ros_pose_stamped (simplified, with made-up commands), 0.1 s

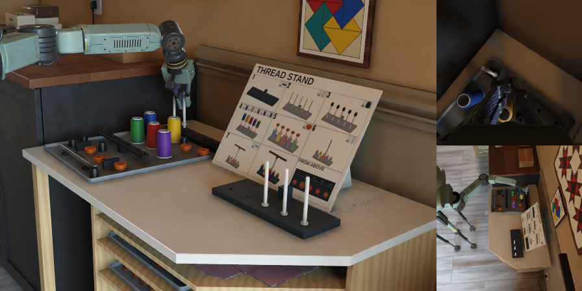R 950 175 116, 44 25 -86, 49 -87 0, 6. Base. Camera -231 -1182 538, 67 68 -30, 72 -69 2
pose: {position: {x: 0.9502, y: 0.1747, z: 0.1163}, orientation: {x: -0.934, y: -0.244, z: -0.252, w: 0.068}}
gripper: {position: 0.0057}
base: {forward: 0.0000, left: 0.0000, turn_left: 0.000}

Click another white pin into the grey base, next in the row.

pose: {position: {x: 0.9449, y: 0.1639, z: 0.1533}, orientation: {x: -0.935, y: -0.240, z: -0.252, w: 0.067}}
gripper: {position: 0.0002}
